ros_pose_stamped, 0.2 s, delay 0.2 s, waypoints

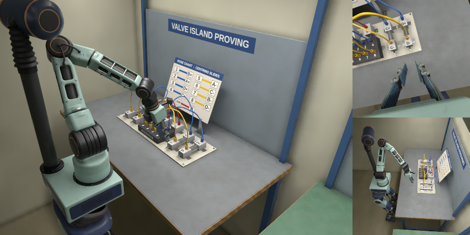R 408 44 192, 34 0 -94, 0 -100 0, 30. Base. Camera -270 -838 899, 57 67 -48, 77 -64 2
pose: {position: {x: 0.4080, y: 0.0443, z: 0.1918}, orientation: {x: -0.985, y: 0.000, z: -0.171, w: 0.002}}
gripper: {position: 0.0298}
base: {forward: 0.0000, left: 0.0000, turn_left: 0.000}

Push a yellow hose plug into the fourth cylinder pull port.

pose: {position: {x: 0.4041, y: 0.0441, z: 0.1932}, orientation: {x: -0.986, y: 0.000, z: -0.168, w: 0.002}}
base: {forward: 0.0000, left: -0.0002, turn_left: 0.000}
